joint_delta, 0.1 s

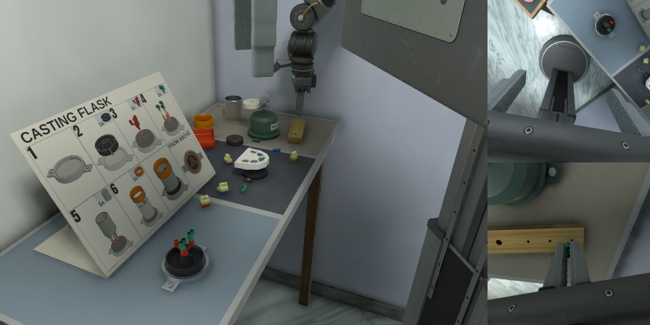R joints 99 121 -140 87 -47 -2 67, 27 -707 63, 0 0 -100, -18 -98 0, 7. L joints 126 4 -94 131 -64 26 -137, 316 26 423, 0 0 -100, 0 -100 0, 110. Torso joints 924. Base. Camera 391 451 519, -13 -87 -48, -99 16 -1

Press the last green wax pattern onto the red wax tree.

R450500570611467454543497 L500501499499500500499500 B500500500
